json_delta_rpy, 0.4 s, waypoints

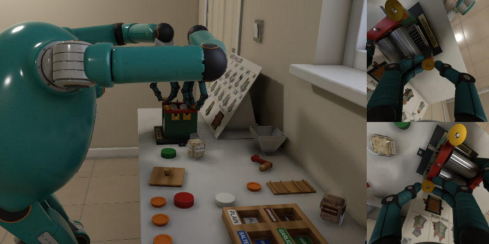R 489 -70 956, -2 3 -100, -18 98 3, 20, tips 0 -21 145, 12 17 146, -12 16 146. L 435 56 956, 1 -4 -100, -61 79 -3, 20, tips 0 21 145, 12 -15 146, -12 -16 146. Base. Camera -103 -1102 1284, 45 84 -32, 89 -46 2

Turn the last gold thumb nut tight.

{"right": {"position": {"x": -0.4, "y": -0.5, "z": -0.3}, "rotation": {"roll": 0.2, "pitch": -2.1, "yaw": 55.2}, "grip": 0.20, "thumb": {"thumb_x": 0.0, "thumb_y": -0.7, "thumb_z": -0.2}, "index": {"index_x": 0.0, "index_y": 3.9, "index_z": 0.1}, "middle": {"middle_x": 0.0, "middle_y": 4.3, "middle_z": 0.5}}, "left": {"position": {"x": -0.1, "y": 0.6, "z": 0.0}, "rotation": {"roll": 0.6, "pitch": 2.0, "yaw": 55.1}, "grip": 0.21, "thumb": {"thumb_x": 0.0, "thumb_y": 1.2, "thumb_z": -0.1}, "index": {"index_x": 0.0, "index_y": -5.8, "index_z": 0.0}, "middle": {"middle_x": 0.0, "middle_y": -5.7, "middle_z": 0.0}}, "base": {"forward": -0.5, "left": 0.5, "turn_left": 0.0}}
